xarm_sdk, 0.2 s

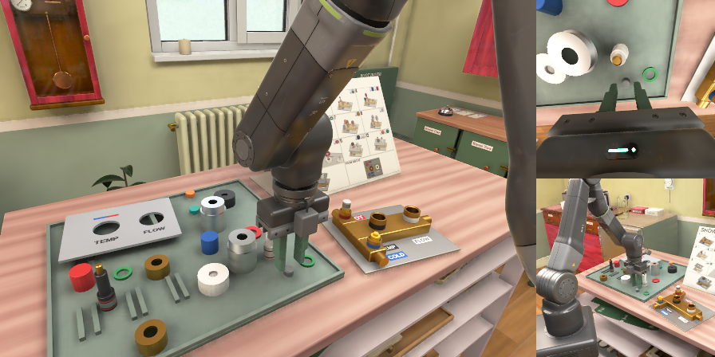R 402 216 45, -1 0 -100, 54 -84 0, 30. Base. Camera -36 252 418, 89 1 -45, 3 -100 3
arm.set_servo_cartesian([401.8, 215.7, 45.3, -179.8, 0.3, 32.4])
arm.set_gripper_position(228)
base.move(0.0, 0.0, 0.0)

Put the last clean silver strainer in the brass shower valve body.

arm.set_servo_cartesian([401.8, 216.4, 30.1, -179.8, 0.1, 32.4])
base.move(-0.1, 0.0, 0.0)
